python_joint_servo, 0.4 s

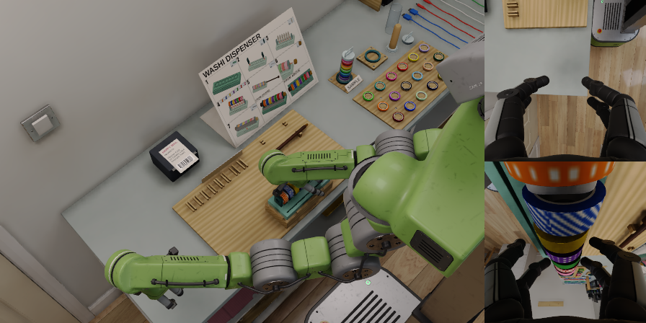R joints -44 3 55 24 24 -134 91, 420 -12 93, 1 -57 -82, 100 1 0, 99, tips 18 -70 146, 18 45 147, -18 33 147, -18 -33 147. L joints 53 9 57 42 129 153 68, 405 533 215, 9 -24 -97, -100 -1 -9, 49, tips 18 33 146, 18 -33 147, -18 -66 146, -18 46 147. Torso joints 820. Base. Camera -86 640 1462, 42 -33 -84, -68 -74 -5
right.servo_j([-0.768, 0.053, 0.959, 0.423, 0.427, -2.339, 1.589])
right.gripper.move(0.099)
right.move_thumb(0.018, -0.070, 0.146)
right.move_index(0.018, 0.045, 0.147)
right.move_middle(-0.018, 0.033, 0.147)
right.move_ring(-0.018, -0.033, 0.147)
left.servo_j([0.920, 0.156, 0.991, 0.727, 2.257, 2.675, 1.179])
left.gripper.move(0.049)
left.move_thumb(0.018, 0.033, 0.146)
left.move_index(0.018, -0.033, 0.147)
left.move_middle(-0.018, -0.066, 0.146)
left.move_ring(-0.018, 0.046, 0.147)
torso.move(0.820)
base.move(0.000, 0.000, 0.000)

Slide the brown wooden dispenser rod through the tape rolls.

right.servo_j([-0.757, -0.015, 1.084, 0.444, 0.471, -2.409, 1.600])
right.move_thumb(0.018, -0.069, 0.147)
right.move_index(0.018, 0.046, 0.147)
right.move_middle(-0.018, 0.034, 0.147)
right.move_ring(-0.018, -0.033, 0.146)
left.servo_j([0.920, 0.154, 0.992, 0.728, 2.257, 2.675, 1.178])
left.move_index(0.018, -0.033, 0.146)
left.move_ring(-0.018, 0.046, 0.146)
base.move(0.000, 0.000, 0.001)
